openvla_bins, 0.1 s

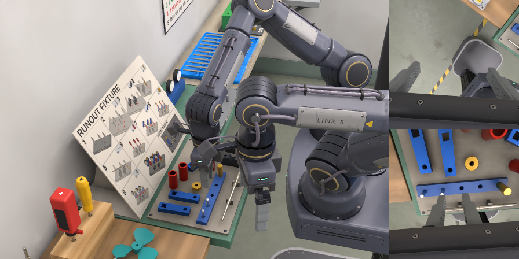R 33 130 1303, 5 80 60, 31 -58 75, 26. L 110 136 928, 4 80 59, -15 -58 80, 110. Base. Camera 1775, -4 -80 -59

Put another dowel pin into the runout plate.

127 134 125 128 128 128 62 128 128 128 128 128 128 255 128 128 128
